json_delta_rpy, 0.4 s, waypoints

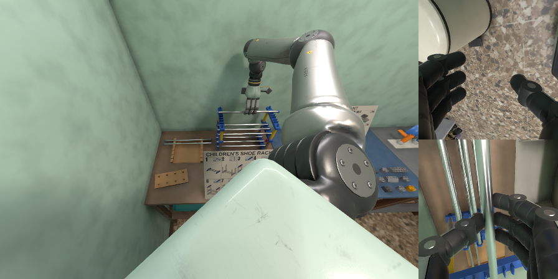R 422 -628 1093, -20 18 -96, -74 61 27, 5, tips 0 -11 144, 23 11 145, 0 11 145, -23 11 146. L -193 315 524, -32 25 -91, 50 -77 -39, 50, tips 0 34 145, 23 -33 147, 0 -33 147, -23 -33 147. Base. Head -41 52. Camera 109 -52 1616, 47 -41 -78, -66 -75 0

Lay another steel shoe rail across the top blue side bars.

{"right": {"position": {"x": -1.7, "y": -1.7, "z": -13.2}, "rotation": {"roll": -0.7, "pitch": -0.4, "yaw": 0.0}, "grip": 0.00, "thumb": {"thumb_x": 0.0, "thumb_y": 22.6, "thumb_z": -12.5}, "index": {"index_x": 0.0, "index_y": -14.7, "index_z": -6.7}, "middle": {"middle_x": 0.0, "middle_y": -14.7, "middle_z": -6.7}, "ring": {"ring_x": 0.0, "ring_y": -14.7, "ring_z": -6.7}}, "left": {"position": {"x": 0.1, "y": 0.8, "z": -0.4}, "rotation": {"roll": -0.6, "pitch": 0.0, "yaw": 0.0}, "thumb": {"thumb_x": 0.0, "thumb_y": 0.4, "thumb_z": 0.1}, "index": {"index_x": 0.0, "index_y": -0.3, "index_z": 0.1}, "middle": {"middle_x": 0.0, "middle_y": -0.3, "middle_z": 0.1}, "ring": {"ring_x": 0.0, "ring_y": -0.3, "ring_z": 0.1}}, "base": {"forward": 0.2, "left": 0.4, "turn_left": 0.0}, "head": {"pan": 0.1, "tilt": 0.0}}
